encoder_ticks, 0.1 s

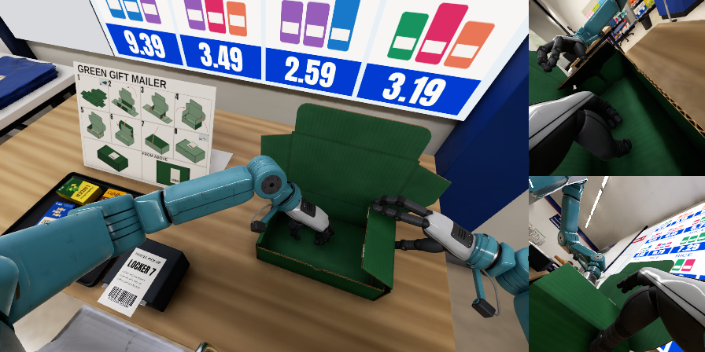R joints 22 27 -15 80 120 -67 -92, 478 -132 118, 20 77 -60, 15 59 80, 96, tips 16 -11 123, 21 106 124, 4 106 125. L joints 45 22 -58 88 63 -60 -35, 451 22 17, 0 0 -100, -16 99 0, 33, tips 16 -26 123, 21 -73 125, 4 -74 125. Torso joints 295. Base. Head 19 50. Camera 145 25 595, 61 21 -77, 33 -94 0
2300,2360,1875,2954,3418,1282,1000,96,16,-11,123,21,106,124,4,106,125,2560,2299,1388,3044,2761,1362,1644,33,16,-26,123,21,-73,125,4,-74,125,295,0,0,2048,2268,2618

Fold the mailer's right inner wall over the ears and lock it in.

2300,2352,1870,2958,3411,1292,1002,96,16,-9,124,21,106,124,4,106,125,2556,2300,1387,3036,2761,1367,1636,40,15,-20,125,21,-74,125,4,-74,126,294,0,0,2048,2269,2618
